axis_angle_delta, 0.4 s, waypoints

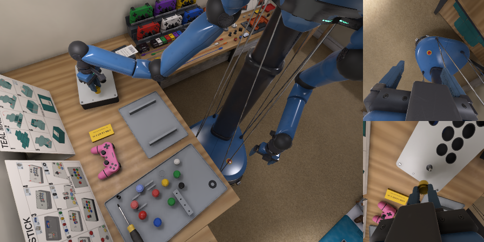R 327 -672 922, 1 0 -100, -100 -6 -1, 23. L 180 216 734, 0 0 -100, 0 -100 0, 94. Base. Camera 709 -83 1734, -45 -15 -88, -45 89 8

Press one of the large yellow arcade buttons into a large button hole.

right position: -6.0 -7.4 -1.6; rotation: 0.50 0.87 0.03 0.7; gripper: 1.5
left position: 0.0 0.0 0.0
base: 0.0 0.0 0.0
